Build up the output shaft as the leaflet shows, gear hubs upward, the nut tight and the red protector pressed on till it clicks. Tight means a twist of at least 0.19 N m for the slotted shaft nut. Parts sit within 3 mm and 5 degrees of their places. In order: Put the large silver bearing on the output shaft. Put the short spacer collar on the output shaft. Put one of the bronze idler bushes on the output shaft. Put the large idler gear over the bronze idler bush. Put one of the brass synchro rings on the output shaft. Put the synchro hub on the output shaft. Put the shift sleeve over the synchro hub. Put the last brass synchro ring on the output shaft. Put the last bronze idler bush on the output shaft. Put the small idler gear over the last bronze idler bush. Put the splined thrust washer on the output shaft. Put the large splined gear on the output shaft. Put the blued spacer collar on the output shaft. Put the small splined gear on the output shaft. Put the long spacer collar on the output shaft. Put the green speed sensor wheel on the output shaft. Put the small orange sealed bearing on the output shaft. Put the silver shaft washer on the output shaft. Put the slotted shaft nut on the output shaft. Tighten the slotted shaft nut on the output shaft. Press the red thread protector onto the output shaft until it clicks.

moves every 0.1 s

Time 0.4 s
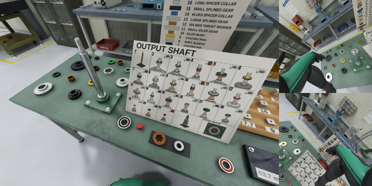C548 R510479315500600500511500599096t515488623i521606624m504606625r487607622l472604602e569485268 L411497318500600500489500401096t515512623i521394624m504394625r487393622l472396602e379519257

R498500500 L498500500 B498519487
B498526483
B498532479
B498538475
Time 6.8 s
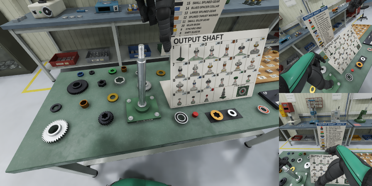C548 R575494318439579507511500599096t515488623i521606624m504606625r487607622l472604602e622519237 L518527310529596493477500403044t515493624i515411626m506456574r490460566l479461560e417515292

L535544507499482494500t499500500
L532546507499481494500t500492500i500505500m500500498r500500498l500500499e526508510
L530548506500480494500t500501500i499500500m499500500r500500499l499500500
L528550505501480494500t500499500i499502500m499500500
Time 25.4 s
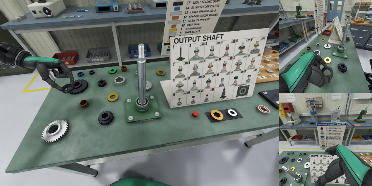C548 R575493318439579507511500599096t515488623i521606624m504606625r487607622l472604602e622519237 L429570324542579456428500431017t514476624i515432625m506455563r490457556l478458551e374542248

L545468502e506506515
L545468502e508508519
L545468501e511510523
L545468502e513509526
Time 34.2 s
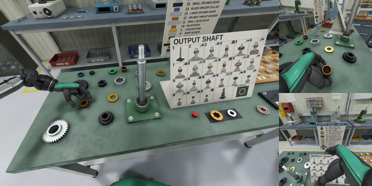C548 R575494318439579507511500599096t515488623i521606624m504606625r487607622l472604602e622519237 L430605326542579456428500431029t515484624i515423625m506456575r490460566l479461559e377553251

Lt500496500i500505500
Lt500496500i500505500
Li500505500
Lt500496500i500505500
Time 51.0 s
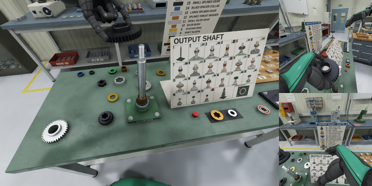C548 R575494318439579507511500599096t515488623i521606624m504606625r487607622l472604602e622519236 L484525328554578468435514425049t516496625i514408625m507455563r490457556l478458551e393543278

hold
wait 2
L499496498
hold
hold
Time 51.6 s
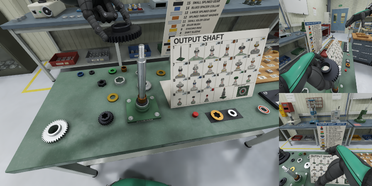C548 R575494318439579507511500599096t515488623i521606624m504606625r487607622l472604602e622519237 L484525328554578468435514425049t516496625i514408625m507455563r490457556l478458551e393543278

hold
L504496496
L509496492501500501500
L515496486
L519496482502500502500
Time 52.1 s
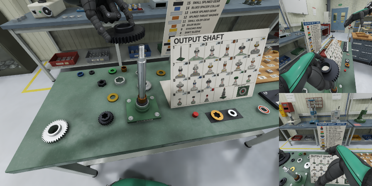C548 R575494318439579507511500599096t515488623i521606624m504606625r487607622l472604602e622519236 L488525325553579468435514425049t516496625i514408625m507455563r490457556l478458551e393542279

L522496480502500502500
L523498479502500503500
L519507482e502498502
L514517487501500501500e497503497
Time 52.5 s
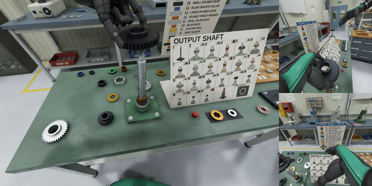C548 R575494318439579507511500599096t515488623i521606624m504606625r487607622l472604602e622519237 L496526317550581470434513426049t516496625i515408625m507455563r490457556l478458551e395541281

L506530494e493510491
L501538497e490515487
L499542499e489516485
L499542499e490515486
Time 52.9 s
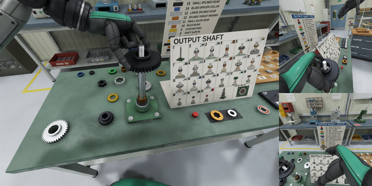C548 R575494318439579507511500599096t515488623i521606624m504606625r487607622l472604602e622519237 L498542316550581470434512426049t516496625i515408625m507455563r490457556l478458551e392547276

L499541500t503455490i504543493e491513486
L499542499e492512486
L499542499e494511487
L499541499e495511489
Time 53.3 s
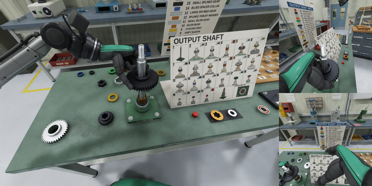C548 R575494318439579507511500599096t515488623i521606624m504606625r487607622l472604602e622519236 L498560316550581470434513426049t516496625i514408625m507455563r490457556l478458551e388552271

L500537499e496510491
L500532500e498508493
L499525500501500500500
L499519499
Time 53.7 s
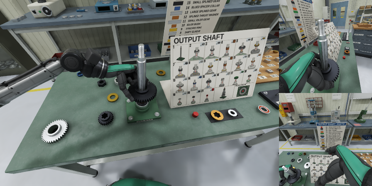C548 R575493318439579507511500599096t515488623i521606624m504606625r487607622l472604602e622519236 L498574316550581470434512426049t516496624i514408625m507455563r490457556l478458551e387556267

L499513499
L499509499
L499507499
L500505499
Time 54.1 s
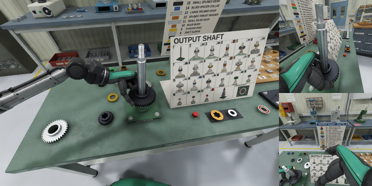C548 R575494318439579507511500599096t515488623i521606624m504606625r487607622l472604602e622519236 L498580316550582470434513426049t515496624i514408625m507455563r490457556l478458551e387557266

hold
hold
hold
L499500500
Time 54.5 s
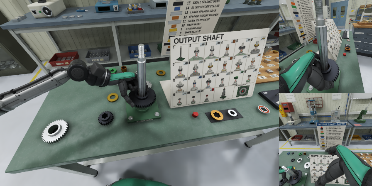C548 R575494318439579507511500599096t515488623i521606624m504606625r487607622l472604602e622519236 L498581316550581470434513426049t515496624i514408625m507455563r490457556l478458551e387558266

L499504500
L499506500
L499505500
L499504500
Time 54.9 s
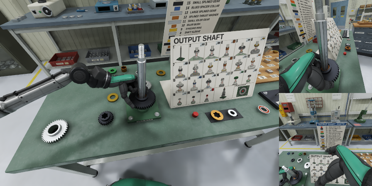C548 R575494318439579507511500599096t515488623i521606624m504606625r487607622l472604602e622519236 L498584316550581470434512426049t515496624i514408625m507455563r490457556l478458551e387558266

L499504500
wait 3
L500500499500500500500t502465495i503533497
Lt500488500i500511501
L500499499t500501500i500499500
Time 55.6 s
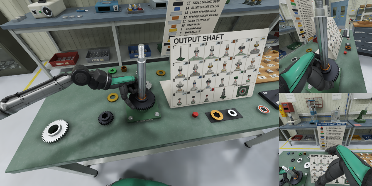C548 R575494318439579507511500599096t515488623i521606624m504606625r487607622l472604602e622519237 L498586316550581470434513426049t516496624i514408625m507455563r490457556l478458551e387559265

Lt500501500i500499500
Lt500501500i500499500
L499499500t500501500i500499500
L494498504t500505499i500495500m500500502r500501501l500501501
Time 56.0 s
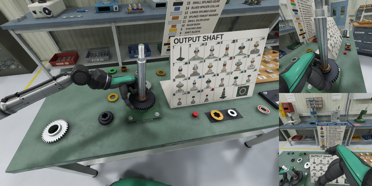C548 R575494318439579507511500599096t515488623i521606624m504606625r487607622l472604602e622519237 L498586316550581470434513426054t515499624i514405625m507455563r490457556l478458551e387559266

L488496510t500507500i501494500m500501506r500500503l500500503
L479494517499500501500t500510500i501491499m500502507r500502506l500501504
L471494522t500499500i501504500m500500509r500502509l501503507
L464497525497500501500t500490501i500508502m500500505r500502506
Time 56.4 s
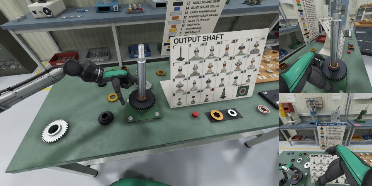C548 R575494318439579507511500599096t515488623i521606624m504606625r487607622l472604602e622519237 L488584323549582469434511425060t515505625i515402625m507457572r490459564l478461557e386557264

L459502525496500501500t500479501i500518503m500499500r500500501l501501502
L457506525495500501500t500499500i500502500m500500501r500500501l500500501
L457508524495500502500t500500499i500504498
L458510523495500502500t500497499i500502498e501497502
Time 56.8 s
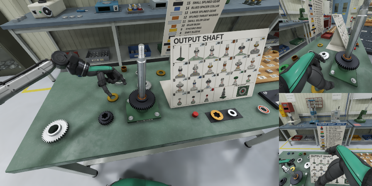C548 R575494318439579507511500599096t515488623i521606624m504606625r487607622l472604602e622519237 L471586333548580464434505425047t515496625i515411626m507457574r490460566l478461559e385556263

L461512521496500502500t500491499i500508499e502498504
L467518518496500501500t500489500i500511500e504502505
L475523513497500501500t500496500i501506500
L485522508498500501500t501484498i502517498m500500498r500500498l501499498
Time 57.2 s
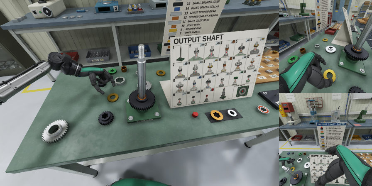C548 R575494318439579507511500599096t515488623i521606624m504606625r487607622l472604602e622519237 L459594340547579460434500425032t515486624i515421625m507457574r490460566l478461559e386557265

L494517503t500498500i500503500m499500500r500501500l501500500
L499510500i499500500m500500501r500500501
L500503500t499504501m500500501r500500501
hold
Lt500499500
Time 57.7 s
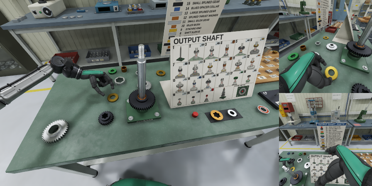C548 R575494318439579507511500599096t515488623i521606624m504606625r487607622l472604602e622519237 L458598341546579459434500425027t515483625i515424625m506457574r490460566l479461559e387559265

hold
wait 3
L500500501
hold
hold
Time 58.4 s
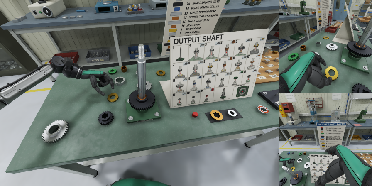C548 R575494318439579507511500599096t515488623i521606624m504606625r487607622l472604602e622519237 L458598341546579459434500425027t515482624i515424625m506457574r490460566l479461559e387559265

hold
L503502497t500502500i500498500
L507506494
L510510492t500502500
L510512492
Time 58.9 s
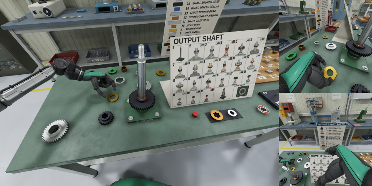C548 R575494318439579507511500599096t515488623i521606624m504606625r487607622l472604602e622519237 L460600339546579459434500425029t515484624i515422625m506457574r490460566l479461559e387560265

L507512494
L503510497
L501506499
hold
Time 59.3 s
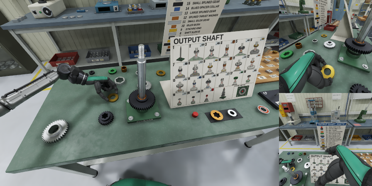C548 R575494318439579507511500599096t515488623i521606624m504606625r487607622l472604602e622519237 L462604338546579459434499425030t515484624i515422625m506457574r490460566l479461559e387561264

hold
Lt500497500i500502500
Lt500494500i500504500
hold
Lt500495500i500504500
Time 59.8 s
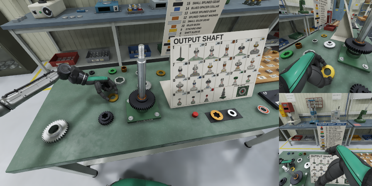C548 R575494318439579507511500599096t515488623i521606624m504606625r487607622l472604602e622519237 L462604338546579459434500425024t515480625i515425625m506457574r490460566l479461559e387561264

Lt500496500i500504500
Lt500499500i500501500
Lt500493498i501507499m500500499r500500499l500500499
Lt501486497i502513498m500500497r500500497l500500498
Lt501482496i502517497m500500497l501500497
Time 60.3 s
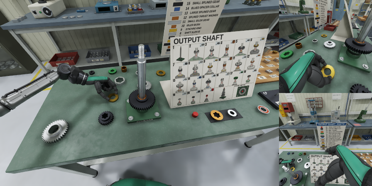C548 R575494318439579507511500599096t515488623i521606624m504606625r487607622l472604602e622519237 L462604338546579459434500425022t515479624i516426625m506457572r490460564l479461558e387561264

Lt501485497i501514497m500500497r500500497
Lt500491498i500509498m500500497r500500497l501500497
Lt500493499i500507499m500500497r500500497
Lm500500497r500500497l500500498
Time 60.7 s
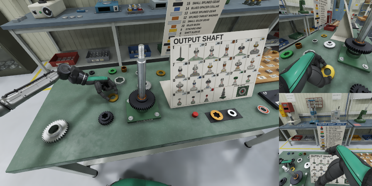C548 R575494318439579507511500599096t515488623i521606624m504606625r487607622l472604602e622519237 L462604338546579459434500425023t515479625i515426625m506457568r490460561l480461555e387561264

Lm500500497r500500497l500499498
Lm500500497
hold
Lm500499498r499499499l500499499
hold
hold
Lr500499499l500499499
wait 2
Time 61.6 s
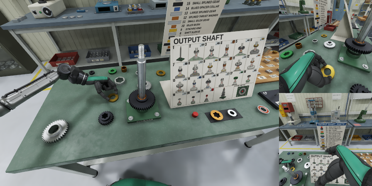C548 R575494318439579507511500599096t515488623i521606624m504606625r487607622l472604602e622519237 L462604338546579459434500425023t515479625i515426626m506456564r490458557l478458551e387561264

Lr500498499
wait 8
Lt500494499r500501501l500500501
Lt500497499i500503499m500501504r500501502l500500503
Lt500502500i500500499m500502508r500501505l501502506
Lt500503500i500499500m500501508r500502508l501502507
Lt500504500i500498500m500499506
